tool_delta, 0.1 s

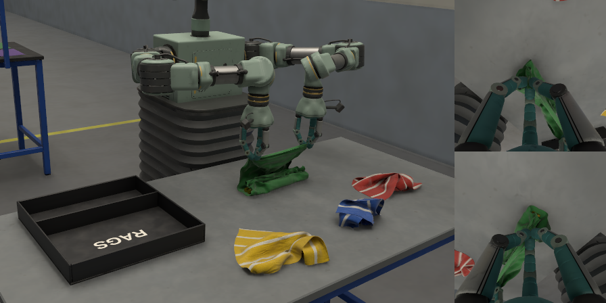R 102 530 1444, 0 100 0, -60 1 80, 0, tips 0 -7 147, 7 4 148, -7 3 147. L 273 532 1571, 0 100 0, 60 -1 -80, 2, tips 0 6 148, 8 -7 148, -8 -6 147. Base. Camera 655, 1 34 94, 100 -4 0

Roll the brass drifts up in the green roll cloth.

R500526490500500500537t500528481i465480469m531483472 L500473489500500500534t500471480i468521471m532519472 B500500500
